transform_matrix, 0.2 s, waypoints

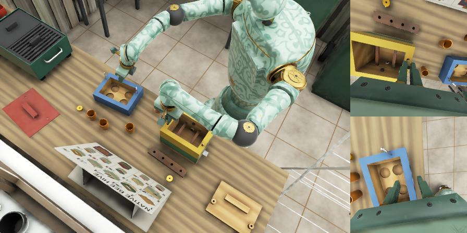R 699 -143 99, 19 -18 -97, -68 -73 0, 46. L 571 185 187, 0 0 -100, 64 -77 0, 8. Base. Camera 754 658 1175, -19 -43 -88, -95 30 7
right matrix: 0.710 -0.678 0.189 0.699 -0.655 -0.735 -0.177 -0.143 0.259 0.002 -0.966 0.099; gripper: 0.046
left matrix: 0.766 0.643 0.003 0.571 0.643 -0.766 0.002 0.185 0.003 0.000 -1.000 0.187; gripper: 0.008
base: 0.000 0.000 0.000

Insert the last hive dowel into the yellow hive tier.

left matrix: 0.765 0.644 0.001 0.570 0.644 -0.765 0.000 0.183 0.001 0.001 -1.000 0.184; gripper: 0.000
